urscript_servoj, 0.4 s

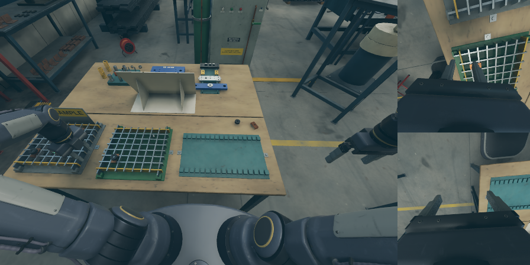R joints 21 -1 -18 98 -17 71 -36, 293 -487 259, 0 0 -100, 0 100 0, 110. L joints 64 16 30 99 -29 57 -129, 347 489 153, 0 0 -100, 96 -29 0, 41. Torso joints 522. Base. Camera 45 1 723, 60 2 -80, 3 -100 0
servoj([0.3684, -0.0193, -0.3208, 1.7138, -0.2908, 1.2326, -0.6226]) # right
rq_move(0) # right
servoj([1.1151, 0.2841, 0.5194, 1.7363, -0.4987, 1.0003, -2.2520]) # left
rq_move(161) # left
set_torso([0.522])
set_base([0.000, 0.000, 0.0000])

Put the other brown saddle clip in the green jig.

servoj([0.3749, -0.0108, -0.3279, 1.7065, -0.2836, 1.2291, -0.6366]) # right
servoj([1.1109, 0.2761, 0.5216, 1.7447, -0.4987, 1.0001, -2.2443]) # left
set_base([0.000, 0.066, -0.0001])
